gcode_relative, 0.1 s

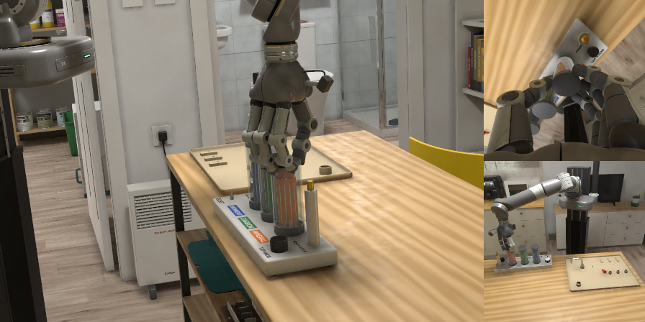R 680 -236 173, 0 -2 -100, -49 -87 2, 50, tips 0 -34 175, 30 23 176, 0 39 179, -30 26 177. Base. Camera 950 -1619 534, -24 94 -25, 97 23 -7

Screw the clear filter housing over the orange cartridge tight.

G91 G1 X-0.6 Y-0.1 Z0.8 A0.3 B-0.3 C-5.6 S34.5
